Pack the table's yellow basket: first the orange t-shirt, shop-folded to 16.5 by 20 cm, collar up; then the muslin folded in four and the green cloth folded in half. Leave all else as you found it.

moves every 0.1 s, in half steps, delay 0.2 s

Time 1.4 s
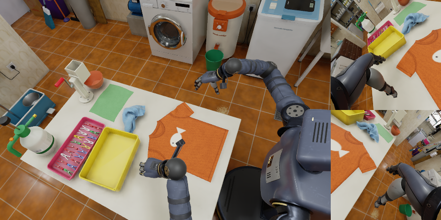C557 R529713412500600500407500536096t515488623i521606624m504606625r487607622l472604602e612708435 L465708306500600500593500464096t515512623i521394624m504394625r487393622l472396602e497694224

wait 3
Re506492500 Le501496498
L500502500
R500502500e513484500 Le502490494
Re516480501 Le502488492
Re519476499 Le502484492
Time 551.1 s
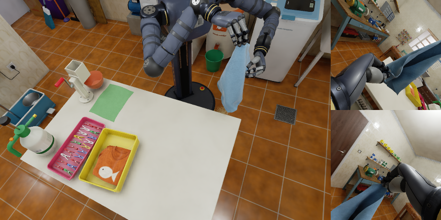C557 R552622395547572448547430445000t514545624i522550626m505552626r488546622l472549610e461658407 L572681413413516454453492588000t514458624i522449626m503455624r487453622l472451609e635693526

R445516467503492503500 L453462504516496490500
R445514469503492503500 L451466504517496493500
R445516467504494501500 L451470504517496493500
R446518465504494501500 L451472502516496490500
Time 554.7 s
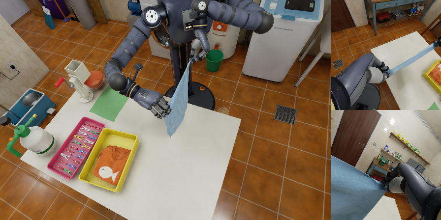C557 R481661352553582478568444452000t514545624i522550626m505552626r488546622l472549610e407677432 L510661418441575471426463556000t515457624i522448626m503456624r487453622l472451609e592646452

hold
hold
hold
hold
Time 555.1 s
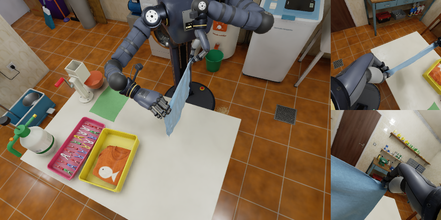C557 R481661352553582478568444452000t514545624i522550626m505552626r488546622l472549610e407677432 L510661418441575471426463556000t515457624i522448626m503456624r487453622l472451609e592646452

hold
hold
hold
hold
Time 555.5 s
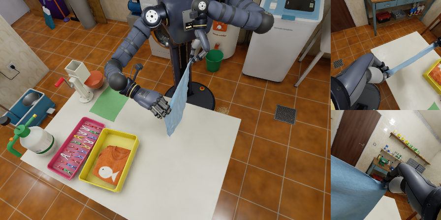C557 R481661352553582478568444452000t514545624i522550626m505552626r488546622l472549610e407677432 L510661418441575471426463556000t515457624i522448626m503456624r487453622l472451609e592646452

hold
hold
hold
hold
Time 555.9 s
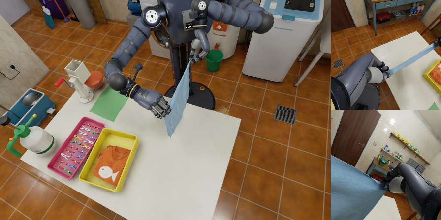C557 R481661352553582478568444452000t514545624i522550626m505552626r488546622l472549610e407677432 L510661418441575471426463556000t515457624i522448626m503456624r487453622l472451609e592646452

hold
hold
hold
hold
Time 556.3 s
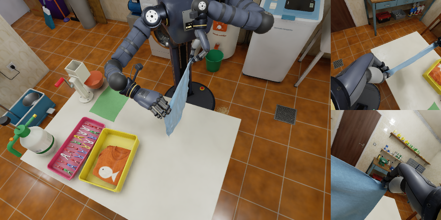C557 R481661352553582478568444452000t514545624i522550626m505552626r488546622l472549610e407677432 L510661418441575471426463556000t515457624i522448626m503456624r487453622l472451609e592646452

hold
hold
hold
hold
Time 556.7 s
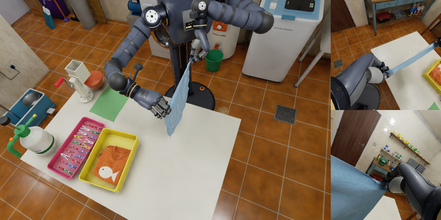C557 R481661352553582478568444452000t514545624i522550626m505552626r488546622l472549610e407677432 L510661418441575471426463556000t515457624i522448626m503456624r487453622l472451609e592646452

hold
hold
hold
hold
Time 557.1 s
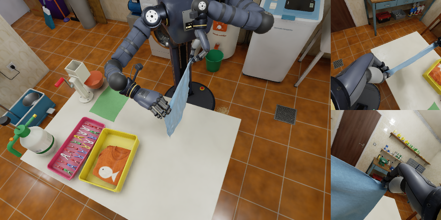C557 R481661352553582478568444452000t514545624i522550626m505552626r488546622l472549610e407677432 L510661418441575471426463556000t515457624i522448626m503456624r487453622l472451609e592646452

R501506498 L500506500e506496502
R499514496500502500500 L501514498e511494503
R500522494499502502500 L504524495500502500500e517488507
R502530494499502504500 L504532493e519490508
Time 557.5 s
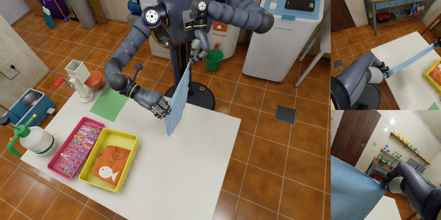C557 R481662352553582478568444452000t514545624i522550626m505552626r488546622l472549610e407677432 L510662418441575471426463556000t515457624i522448626m503456624r487453622l472451609e593645453

R507538492501502504500 L509538492e524492509
R509542490501502504500 L513540491e524502509
R516542490503502505500 L519542491
R522538488503500505500 L524540490
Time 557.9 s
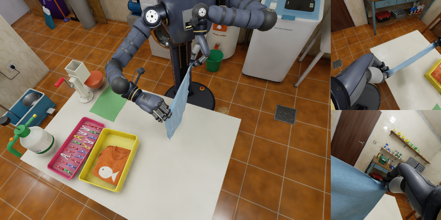C557 R481669350550583477568446451000t514545624i522550626m505552626r488546622l472549610e408679433 L511669416440575472426463557000t515457624i522448626m503456624r487453622l472451609e597644454

R529532486501500504500 L531536488
R533530487501500504500 L535532488
R536528486502500507500 L535530488500502500500
R536528486502500507500 L535528488
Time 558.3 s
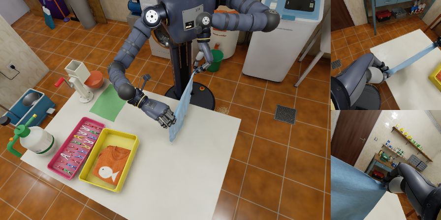C557 R486677348548585479570449450000t514545624i522550626m505552626r488546622l472549610e412682431 L516677413440575472426463557000t515457624i522448626m503456624r487453622l472451609e603649457

R536528486502500507500 L537530488499500498500e528526517
R536526484502500507500 L538528486497500495500e524526516
R536524484502500507500e531500482 L536526486497500495500
R536524484502500507500 L538524486497500495500
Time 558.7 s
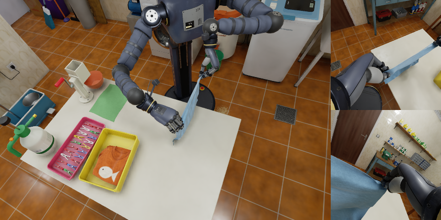C557 R494684344543588481572453449000t514545624i522550626m505552626r488546622l472549610e419684426 L523684410441576471426464557000t515457624i522448626m503456624r487453622l472451609e609654460

R538522484503500505500 L540524487496500493500
R541522483501502504500 L540522485497500491500
R541516481 L541518483498500493500
R541514481499500502500 L543514484498500493500
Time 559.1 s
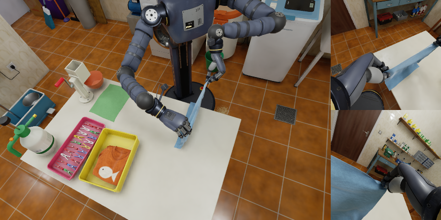C557 R502689341540590483574457448000t514545624i522550626m505552626r488546622l472549610e426684422 L531689407445578470425469558000t515457624i522448626m503456624r487453622l472451609e613656463

R541508481 L543510484498500493500
R543508484500500500500 L544508484495500494500
R543506484 L544506484495500494500
R543508482 L544508484498500493500
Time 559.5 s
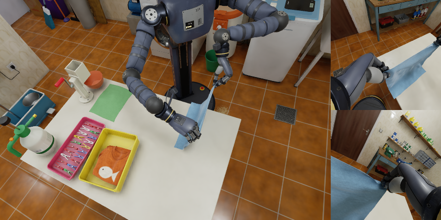C557 R511692337539591482575458448000t514545624i522550626m505552626r488546622l472549610e434684419 L540692402449580468423473558000t515457624i522448626m503456624r487453622l472451609e618657467

R541510481 L543510482497500491500
R539516482 L539514482495500490500
R534524483 L535522488495500488500
R529532488 L530532490494500486500e510502509
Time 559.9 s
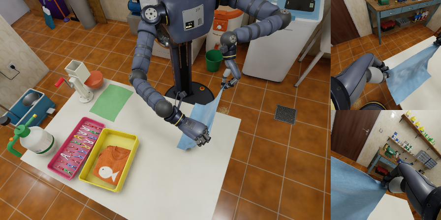C557 R520694333539591483574458448000t514545624i522550626m505552625r488546622l472549610e443683416 L549694398453581466422479559000t515457624i522448626m503456624r487453622l472451609e622657470

R524538490499500498500 L523538492494500486500
R519542491 L519540493493500488500
R515544492497500497500 L514544494493500488500
R512542495497500495500 L512544495494500486500
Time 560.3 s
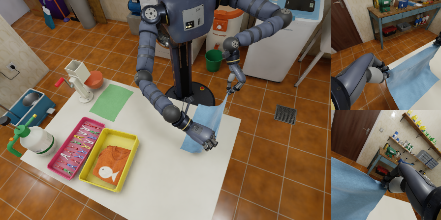C557 R526701330540590482574457448000t514545624i522550626m505552626r488546622l472549610e449685416 L555701396461584463420489560000t515457624i522448626m503456624r487453622l472451609e622659472

R507540496 L509542498495500488500
R505536497499502498500 L506538500497500491500
R504526499 L502528501496500493500
R501520498499500498500 L499520502498500493500
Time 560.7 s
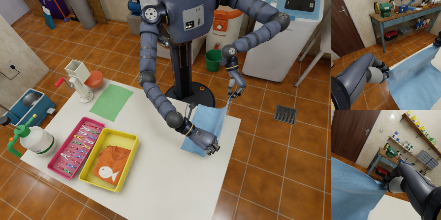C557 R529710329542589481573455449000t514545624i522550626m505552626r488546622l472549610e452689417 L558710395468586459420499560000t515457624i522448626m503456624r487453622l472451609e621664472

hold
R500502500
hold
L501500502
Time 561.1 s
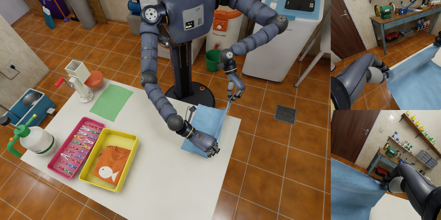C557 R529713329543588481572453449000t514545624i522550626m505552626r488546622l472549610e453690418 L558713394471586458420502560000t515457624i522448626m503456624r487453622l472451609e620665471

hold
R498500499
R493500502 L495500503498500499500e499496498
R488500505 L488500507497500497500e492494491
R479500508 L478500510497500495500
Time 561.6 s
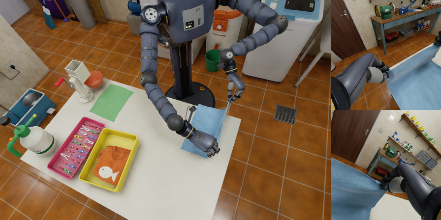C557 R529713329543588481572453449000t514545624i522550626m505552626r488546622l472549610e453691418 L558714395471586458420503560000t515457624i522448626m503456624r487453622l472451609e620665471

R470502510 L471500512496500493500
R465506512 L466504515497500491500
R462506514 L462508516495500488500
R460510515499500498500 L461510518493500488500
